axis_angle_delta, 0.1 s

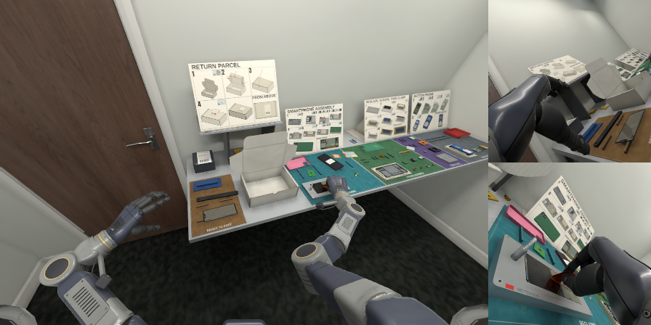R 684 -430 43, 66 -22 -72, 74 6 67, 0, tips 15 41 123, 17 50 125, 6 45 63, -10 43 56, -22 41 51. L 428 282 175, 65 -51 -57, -45 35 -82, 96, tips 15 12 123, 21 -106 124, 4 -106 125, -13 -107 122, -28 -104 102. Base. Head 0 40. Camera 116 1 664, 76 0 -64, 0 -100 0

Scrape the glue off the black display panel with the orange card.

right position: 2.0 0.4 -0.3; rotation: -0.06 0.98 0.17 0.2; gripper: 0.1; thumb: 0.3 1.8 -0.7; index: 0.4 -2.0 -0.9; middle: 0.0 0.0 0.0; ring: 0.0 -0.1 0.0; little: 0.0 0.0 0.0
left position: 0.1 0.0 0.0; rotation: 0.81 0.58 -0.02 0.1
base: 0.0 0.0 0.0
head: -0.1 0.0
